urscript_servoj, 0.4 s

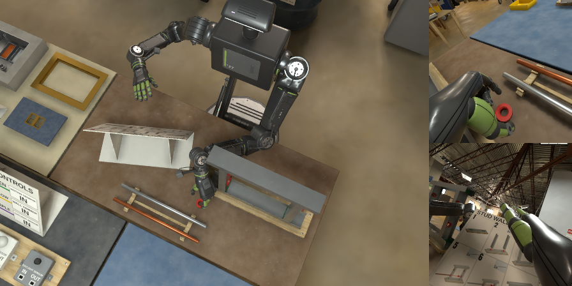R joints -28 31 45 124 121 -61 -46, 332 -304 198, 45 67 -58, 59 27 77, 30, tips 56 104 74, 27 144 97, 4 154 102, -17 145 97, -39 121 88. L joints 52 -1 -46 67 -5 -96 104, 636 53 67, 30 -18 -94, -50 -87 0, 38, tips 15 -10 124, 16 -83 125, 6 -44 74, -10 -40 66, -21 -39 59. Torso joints 422. Base. Camera 958 286 1710, -33 -16 -93, -43 90 0
servoj([-0.4887, 0.5481, 0.7784, 2.1662, 2.1119, -1.0586, -0.8000]) # right
rq_move(176) # right
set_thumb([0.056, 0.104, 0.074]) # right
set_index([0.027, 0.144, 0.097]) # right
set_middle([0.004, 0.154, 0.102]) # right
set_ring([-0.017, 0.145, 0.097]) # right
set_little([-0.039, 0.121, 0.088]) # right
servoj([0.9162, -0.0227, -0.8052, 1.1753, -0.0859, -1.6676, 1.8091]) # left
rq_move(153) # left
set_thumb([0.015, -0.010, 0.124]) # left
set_index([0.016, -0.083, 0.125]) # left
set_middle([0.006, -0.044, 0.074]) # left
set_ring([-0.010, -0.040, 0.066]) # left
set_little([-0.021, -0.039, 0.059]) # left
set_torso([0.422])
set_base([0.000, 0.000, 0.0000])

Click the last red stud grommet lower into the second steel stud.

rq_move(177) # right
set_little([-0.040, 0.122, 0.085]) # right
servoj([0.9029, -0.0135, -0.8047, 1.1846, -0.0852, -1.6615, 1.8054]) # left
rq_move(152) # left
set_thumb([0.016, -0.009, 0.125]) # left
set_index([0.015, -0.083, 0.125]) # left
set_ring([-0.010, -0.040, 0.065]) # left
set_little([-0.021, -0.040, 0.059]) # left
set_base([0.000, 0.000, 0.0001])
